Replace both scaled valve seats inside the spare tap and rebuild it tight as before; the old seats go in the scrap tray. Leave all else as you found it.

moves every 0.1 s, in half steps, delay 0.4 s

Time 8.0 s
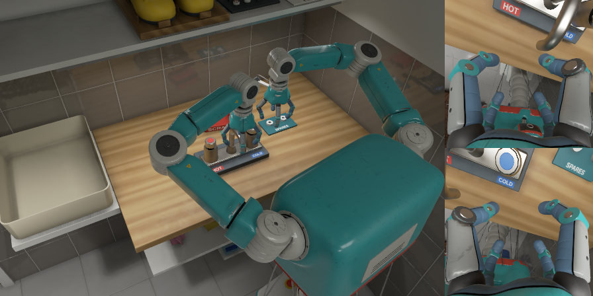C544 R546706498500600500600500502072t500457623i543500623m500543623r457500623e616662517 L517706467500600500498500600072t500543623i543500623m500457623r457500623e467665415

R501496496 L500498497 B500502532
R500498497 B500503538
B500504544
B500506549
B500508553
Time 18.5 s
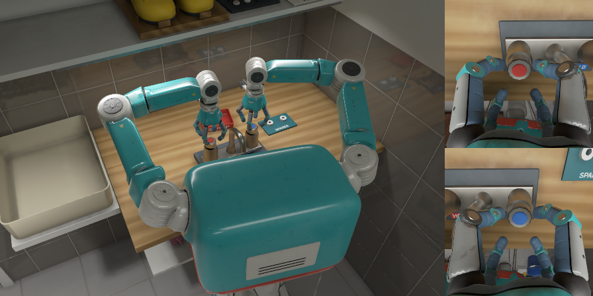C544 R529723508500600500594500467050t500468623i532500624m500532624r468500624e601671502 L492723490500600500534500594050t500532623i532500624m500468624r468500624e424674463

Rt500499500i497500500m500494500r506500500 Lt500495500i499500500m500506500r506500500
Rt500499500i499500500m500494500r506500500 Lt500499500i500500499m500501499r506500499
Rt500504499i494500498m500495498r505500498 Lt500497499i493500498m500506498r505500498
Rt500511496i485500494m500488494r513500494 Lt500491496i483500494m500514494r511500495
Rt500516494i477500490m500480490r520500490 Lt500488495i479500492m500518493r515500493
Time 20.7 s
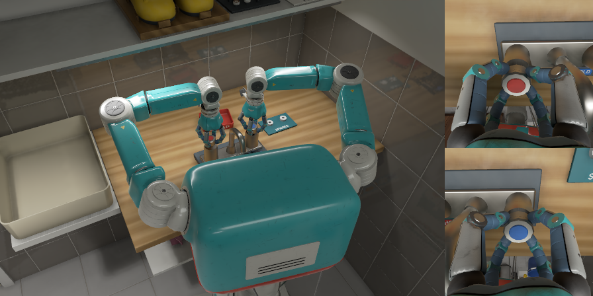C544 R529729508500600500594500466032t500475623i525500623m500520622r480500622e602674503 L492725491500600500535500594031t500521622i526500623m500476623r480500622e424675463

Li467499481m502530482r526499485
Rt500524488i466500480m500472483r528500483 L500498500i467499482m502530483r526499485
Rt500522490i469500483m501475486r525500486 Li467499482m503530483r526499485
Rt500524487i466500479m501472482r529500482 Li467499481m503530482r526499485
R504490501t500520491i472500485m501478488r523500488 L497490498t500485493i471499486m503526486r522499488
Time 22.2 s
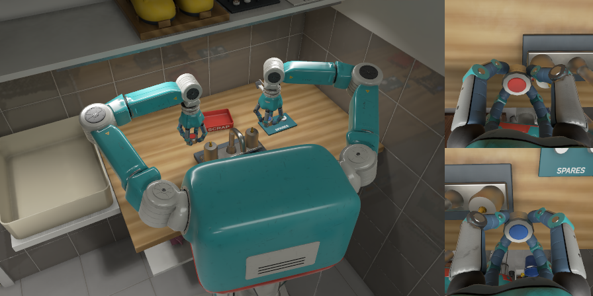C544 R546725513500600500594500466034t500474623i525500624m500521623r479500623e618673499 L473726490500600500534500594033t500523623i527500624m500476623r479500623e409676453

R519578502m502488495r513500494 L470578497500498500500i479498491m504518492r512498495
R512564501502498501500m502488495 L480564497i479498491m504518492r512498495e487528487
R506544499m502488495 L491544498i479498491m504518492r512498495
R503522500m502488495 L498524499i478498490m504519491r513498494
R501508498m502488495 Li479498491m504518492r511498495
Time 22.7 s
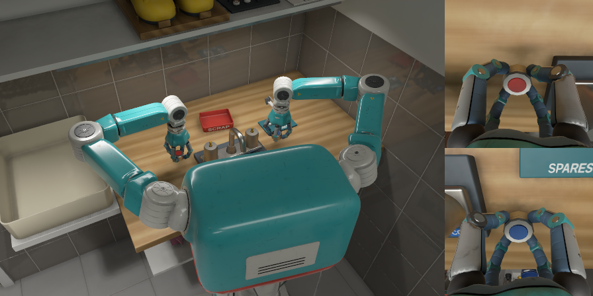C544 R555748516500600500594500466034t500474623i525500624m500521623r479500623e624684498 L461748490500600500533501594033t500523623i526500624m500476623r478500623e402688447

Rt500514494i480500491m502487494r514500494 Lt501492497i480498492m504518492r511498496
Rt500515493i478500490m502485493r516500493 Lt501490496i478498491m504520491r514498495
Rt500517493i476500489m502483492r518500492 Lt501488495i476498489m505522490r516498493
Rt500509497i487500496m501491497r509500497 Lt500494498i487499496m502512496r508499497
R501498498t500500501i500500501m500500501r500500501 Lt500501500i499500500m500500501r499500500
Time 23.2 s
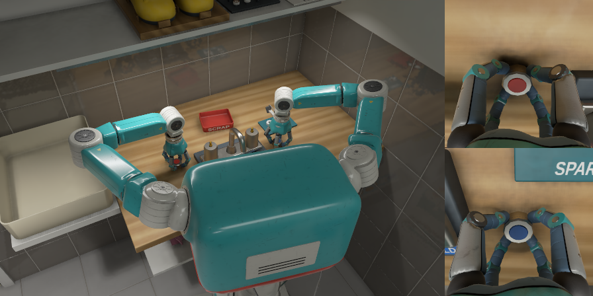C544 R555755516499600500595501467034t500474623i525500623m500521623r479500623e625686498 L460755490500600500533500595033t500523623i526500624m500476623r478500623e402691447

Rt500498500i501500500m500502500r498500500 Lt500502500i501500500m500499500r498500500
R500498500t500498500i502500500m500503500r497500500 L500496500t500503500i502500500m500497500r497500500
R498484499t500497499i503500499m500504499r496500499 L501484498t500503500i503500500m500497500r497500500
R498462496t500493500i508500499m500511500r490500500 L504462498t500507500i507500499m500492499r491500500
R494438495t500485500i515500499m500518500r482500500 L512436497t500515500i514500499m500485499r483500500
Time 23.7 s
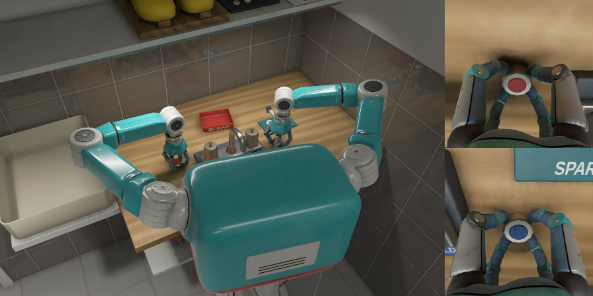C544 R555755516499600500595501467038t500472624i527500624m500522623r477500624e625686498 L460755490500600500533500595037t500525623i528500624m500474624r477500623e402691447

R484418495t500486500i515500500m500518500r482500500 L526418500t500516500i514500499m500484499r482500500
R475408493t500491500 L538410499m500488500
R469406491 L546410500t500506500i505500500
R460414487m500503500 L553416500
R447426484 L563426501
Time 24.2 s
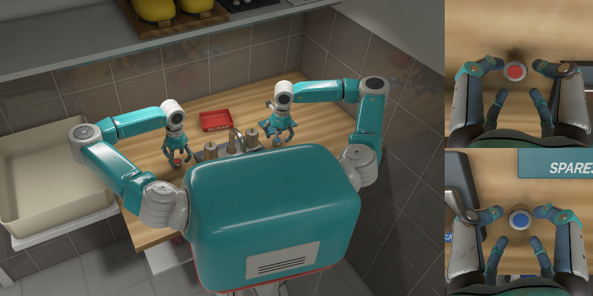C544 R553740515500600500595501467070t500457623i541500623m500540623r459500623e624681498 L464740490500600500532500595068t500541623i542500623m500459623r460500623e403685448

R433446481 L573444501
R422466480 L584464502
R426480481 L579480503501500498500e557482534
R445488483e445486503 L558488500
R469492488e470488500 L534492498
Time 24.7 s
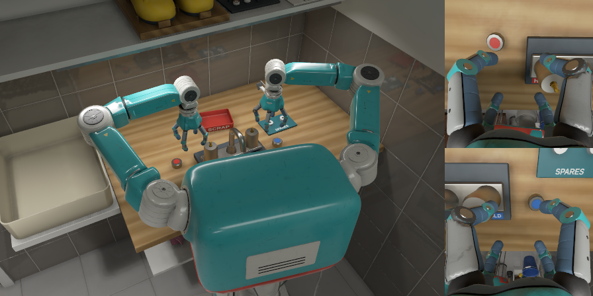C544 R538722511500600500595500467076t500455623i544500623m500544623r455500623e613671500 L481722490499600500532501595076t500545623i545500623m500456623r456500623e414675457

R488494496e487496500 L514494498
R498498499
hold
hold
hold
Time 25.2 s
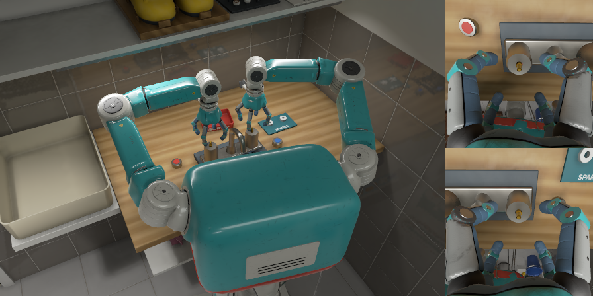C544 R528720509500600500595500467076t500455623i544500623m500544623r455500623e600669501 L492720491500600500532500595076t500545623i545500623m500456623r456500623e424672462

hold
hold
L500498497
hold
hold
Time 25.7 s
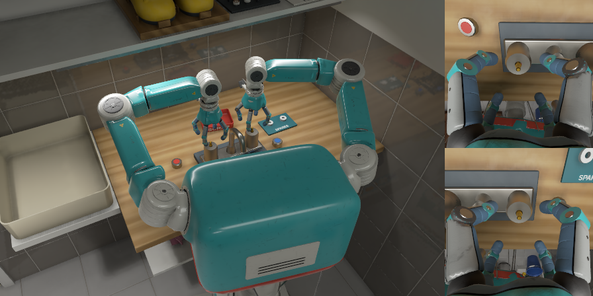C544 R528720509500600500595500467076t500455623i544500623m500544623r455500623e601669501 L492720491500600500532500595076t500545623i545500623m500456623r456500623e424672462

R501510498t500504500i496500500m500496500r504500500 L501510498t500496500i496500500m500504500r504500500
R501526498t500505500i495500500m500495500r505500500 L501526498t500495500i495500500m500505500r505500500
R500540497t500505500i495500500m500495500r505500500 L501540498t500495500i495500500m500505500r505500500
R500548497t500505500i495500500m500495500r505500500 L500548497t500495500i495500500m500505500r505500500
R501548498t500505500i495500500m500495500r505500500 L500550497t500495500i495500500m500505500r505500500
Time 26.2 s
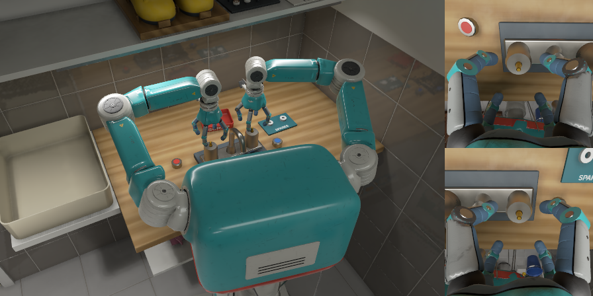C544 R528722509500600500595500467073t500457623i543500623m500543623r457500623e601669501 L492722491500600500532500595072t500543623i543500623m500457623r457500623e424672462

R501544498t500506500i495500500m500495500r505500500 L501546498t500495500i495500500m500505500r505500500
R500534497t500506500i494500500m500495500r505500500 L501534498t500495500i495500500m500505500r505500500
R500522497t500506500i494500500m500495500r505500500 L501522498500500500500t500495500i495500500m500505500r505500500
R500510497t500506500i494500500m500495500r505500500 L500510497t500495500i495500500m500506500r505500500
Rt500506500i494500500m500495500r505500500 Lt500495500i495500500m500506500r505500500
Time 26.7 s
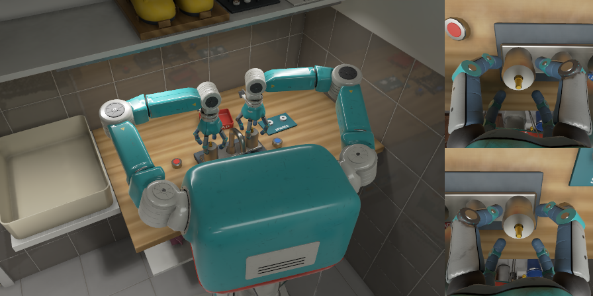C544 R528733509500600500594500467059t500464624i536500624m500536623r463500623e601676503 L492734491500600500533500595059t500536623i537500623m500463623r464500623e423679463

Rt500501500i499500500m500499500r505500500 Lt500497500i494500500m500506500r505500500
Rt500502499i498500499r501500500 Lt500500499i499500500m500500499r502500500
Rt500507498i491500497m500492498r507500498 Lt500495498i493500498m500507498r506500498
Rt500512496i484500495m500485496r513500496 Lt500490496i486500495m500514495r513500495
Rt500514495i481500493m500481493r517500493 Lt500487496i482500493m500519493r517500493
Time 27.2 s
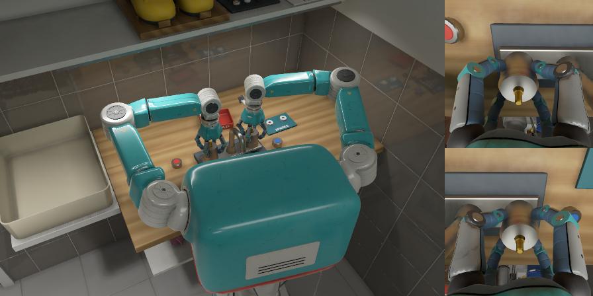C544 R528737509500600500595500467048t500471624i531500624m500532623r469500623e601678503 L492737490500600500533500595048t500531624i531500624m500469624r469500623e423681464

R501496498r517500494 L501496498
R501490498 L501490498r516500495
R501468498m500482494 L501468498
R501442498 L500442500
R500416497 L501416498
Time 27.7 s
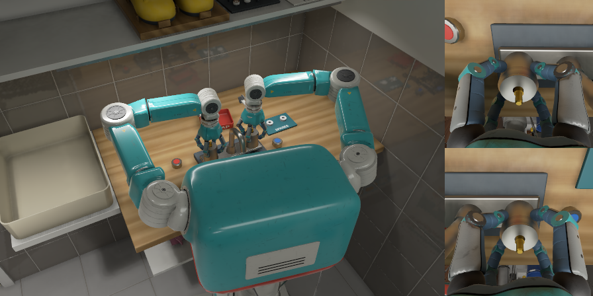C544 R528737509500600500595500467046t500472623i529500623m500531623r471500623e601678503 L491737490500600500533500595046t500529623i530500623m500470623r471500622e423681464

R500402500 L498402496
R501416508 L493416489
R501442521 L483442479
R498472552 L463470459
R497496579 L445494440
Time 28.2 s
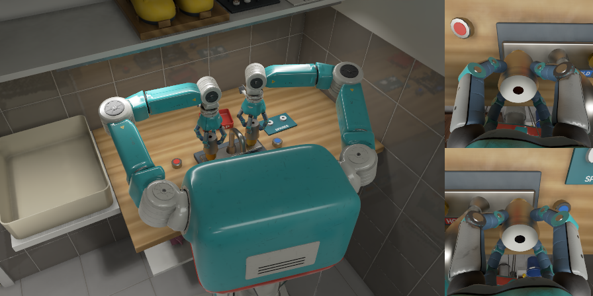C544 R528721509500600500595500467046t500472623i529500623m500531623r471500623e601670502 L491721491500600500532500595046t500529623i530500623m500470623r471500623e424673462

R499530583501500498500 L446528438
R501560571 L458554450
R502582560 L468580463
R501590551 L475594470
R499590540 L480596477
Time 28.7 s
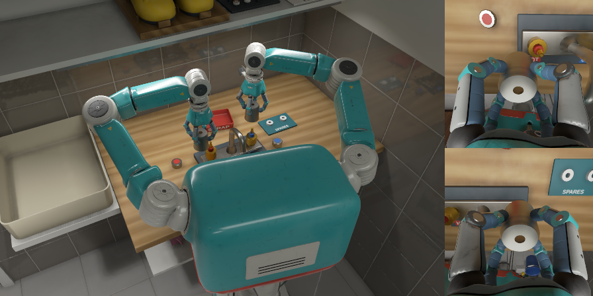C544 R528716524500600500595500467046t500472623i529500623m500531623r471500623e597670502 L481716479500600500532500595046t500529623i530500623m500470623r471500623e413670454

R500582530 L486588482
R501562518 L493566489e492534497
R501542506 L499542494e497520500
R500518500 L501518498e503506502
R501504498 Le502502501
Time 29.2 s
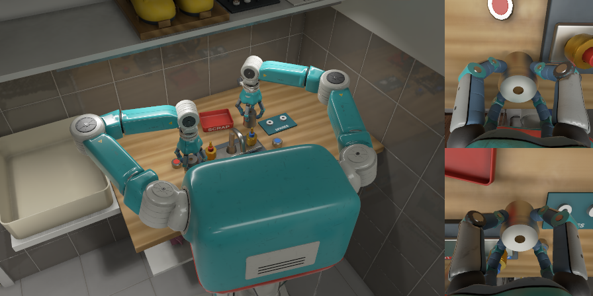C544 R528742538500600500594500467046t500472623i529500623m500531623r471500623e593683504 L474742472500600499533500595046t500529623i530500623m500470623r471500623e404684450

hold
hold
Rt500509497i487501496m500486496r512501496 L498498499t500491497i487500496m501513496r512500496
R500494497t500503499i495500499m500495499r504500499 Lt500497499i495500499m500505499r504500499
Rt500499500i501500500m500501500r499500500 L500496497t500501500i501500500m500499500r499500500
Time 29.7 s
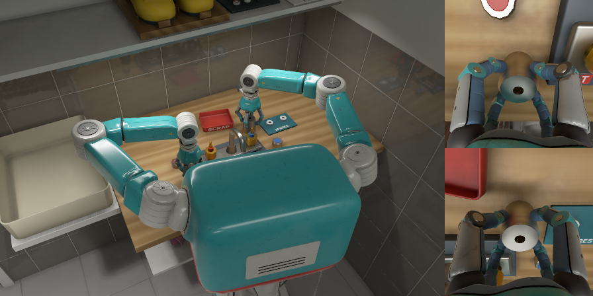C544 R528746539500600500594500467046t500472623i529500623m500531623r471500623e592686504 L474746472500600500533500595046t500529623i530500623m500470623r471500623e404686450

R500490497500504500500t500498500i502500500m500502500r498500500 L501494498t500502500i502500500m500498500r498500500
R500470497500516500500t500497500i503500500m500503500r497500500 L501482498500506500500t500503500i503500500m500497500r497500500
R501448493500530500500t500496500i504500500m500504500r496500500 L501468498502512501500t500504500i504500500m500496500r496500500
R501440486500544500500t500490500i509500500m500509500r491500500 L503454502502516501500t500508500i508500500m500492500r491500500
R500446480500554500500m500506500r493500500 L508446506500520500500t500507500
R500458477500568500500r495500500 L510448510500532500500
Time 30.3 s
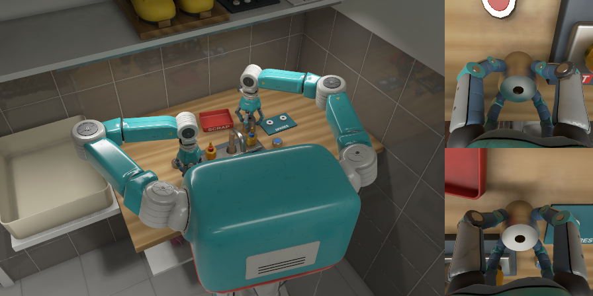C544 R528745539500600500594500465050t500470623i532500623m500534623r468500623e592685504 L474746472500600500533500594050t500531623i533500623m500468623r469500623e404685450

R501466476500582500500 L511454511500544500500
R502466468500590500500 L516456515499552502500
R501464463500592500500r499500500e513464493 L521454519500556500500r499500500
R502464461500590500500e513466493 L524456524500558500500
R500466457500592500500e511470493 L530460530500560500500
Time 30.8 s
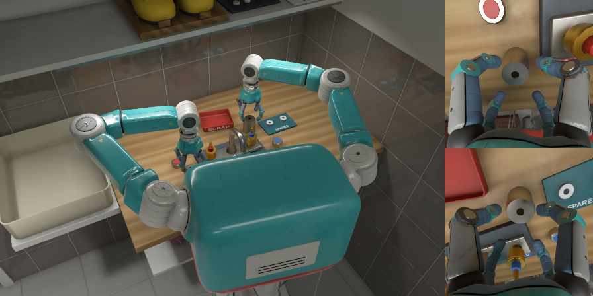C544 R528732534500600500564500424067t500460623i540500623m500541623r460500623e594677503 L476734474500600500554500584066t500540623i540500623m500460623r461500623e406679451

R501472453500592500500 L535470537500562500500
R502476448500592500500 L538478539500562500500
R500482444500594500500 L538482539500556500500
R500486444500592500500 L536486535502550501500
R501490450500582500500 L526492525503538500500
